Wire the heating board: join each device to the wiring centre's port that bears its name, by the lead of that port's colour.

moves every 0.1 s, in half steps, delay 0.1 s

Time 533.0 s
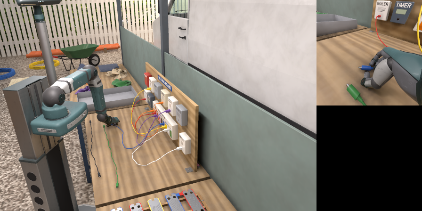C524 R399745709470583548585500553014t517526606i517568607m506543574e386617651

R500500500t500504500i501495500
Rt500503500i501495500
Ri501495500
Rt500502500i501495500
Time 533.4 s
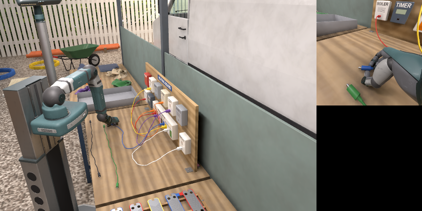C524 R400745709470583547585500553008t518530606i518563608m506543574e386617651

Rt500502500i500497500
Rt500500499i500498499
Rt500506497i501493497m500500498
Rt501510495i502489494m500500497
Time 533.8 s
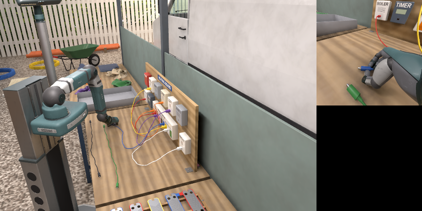C524 R399745709470583547585500553005t518531607i518560608m506543574e386616651

R500498500t500508496i501492496m500500497
R500492500t500505498i500496498m500500497
R502482498m500500497
R503470497m500500497
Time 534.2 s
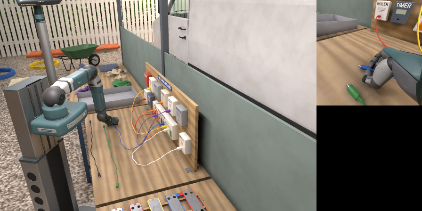C524 R399744709470583547585500553002t518533606i519557607m506543571e386616651

R505458495i501495498m500500497
R508456493
R508460493500500500500m500500497
R505476497500500500500
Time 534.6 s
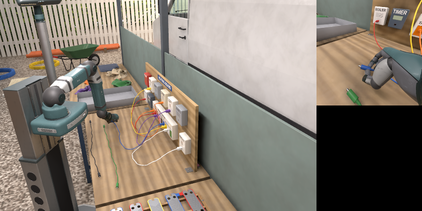C524 R401737708471583548585500553002t518534606i519557607m506543567e387608649

Rm500500497
hold
R498500500
Rm500501499
hold
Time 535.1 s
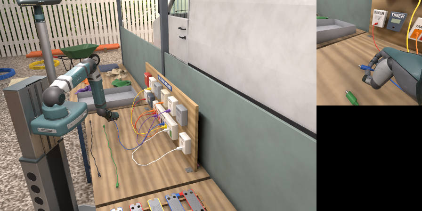C524 R401734708471583547585500552002t518534606i519557607m507543564e387606648

R506484489500504502500
R519456469498512508500
R532438447499520512500
R541436431499524512500m500501500
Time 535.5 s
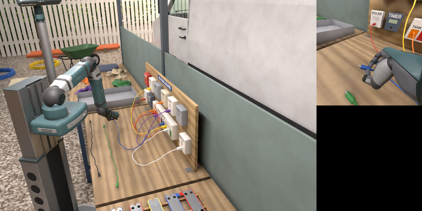C524 R403729705471583548587502549002t518534606i519557607m506544563e388601647

R547440424500524510500t500506497i501493497
R550444421498526510500t500507496i501492496
R552446419500528510500t501508496i502491495
R552450417500528510500t501509495i502490494
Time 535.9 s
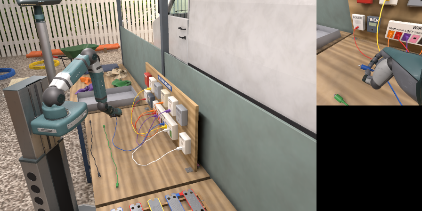C524 R412716690473580553594510533002t518534606i519557607m506545563e393586637

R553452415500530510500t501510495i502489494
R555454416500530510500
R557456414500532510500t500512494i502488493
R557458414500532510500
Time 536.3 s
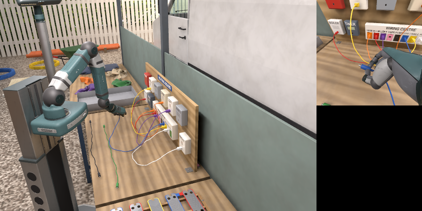C524 R425705670481578559598518509002t518534606i519557607m506545563e398572622

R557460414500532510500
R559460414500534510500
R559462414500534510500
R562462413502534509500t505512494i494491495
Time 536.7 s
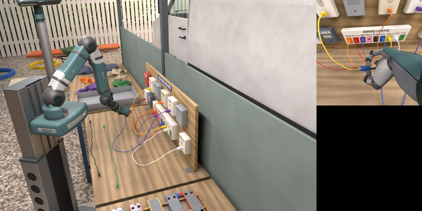C524 R435697655488577563596524488000t515534606i526554607m506545563e400565611

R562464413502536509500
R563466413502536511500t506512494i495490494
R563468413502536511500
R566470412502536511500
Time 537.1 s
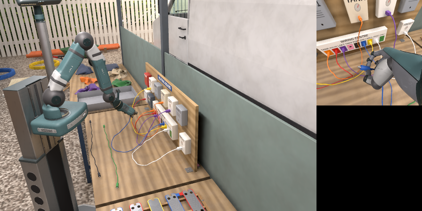C524 R448689638499575566588532465001t516534607i523556608m506545563e400558598

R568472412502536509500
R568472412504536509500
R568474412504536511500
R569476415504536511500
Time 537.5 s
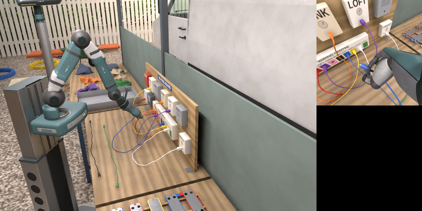C524 R464682618513574566571540442002t519534606i519556608m506545563e399554585

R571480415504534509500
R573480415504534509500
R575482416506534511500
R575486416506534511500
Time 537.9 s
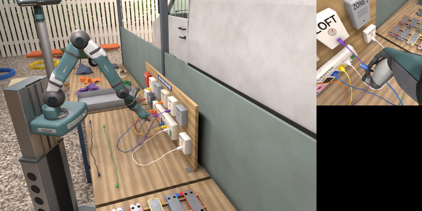C524 R477679604522573565554546430002t519534606i519556608m506545563e400554580

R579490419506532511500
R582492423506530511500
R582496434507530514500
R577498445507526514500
